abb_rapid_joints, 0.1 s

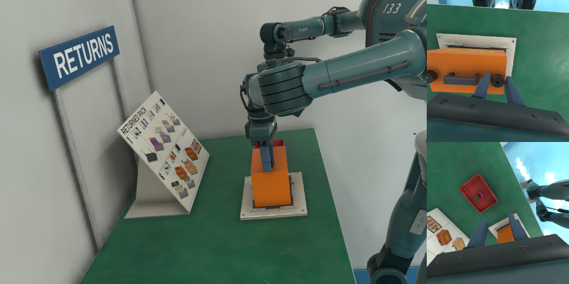R joints 62 74 -61 122 -96 95 -24, 366 -319 210, 0 0 -100, -94 34 0, 45. L joints 83 11 -100 92 84 -79 -109, 413 -21 130, -1 -1 -100, 19 98 -1, 33. Torso joints 459. Base. Camera 366 1053 593, 16 -93 -34, -98 -11 -15
T_ROB_R: MoveAbsJ [61.6,73.9,-61.4,122.4,-95.7,94.9,-23.9], vmax, fine, tool0;
T_ROB_R: g_MoveTo 44.7;
T_ROB_L: MoveAbsJ [83.4,11.3,-99.5,92.3,83.7,-79.1,-108.6], vmax, fine, tool0;
T_ROB_L: g_MoveTo 32.6;
Set_torso [459.0];
Set_base [0.0,0.0,0.0];

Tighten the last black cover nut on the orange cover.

T_ROB_R: MoveAbsJ [61.7,73.9,-61.4,122.4,-95.7,94.9,-23.9], vmax, fine, tool0;
T_ROB_L: MoveAbsJ [82.9,11.4,-98.9,92.4,83.0,-79.7,-78.8], vmax, fine, tool0;
T_ROB_L: g_MoveTo 39.6;
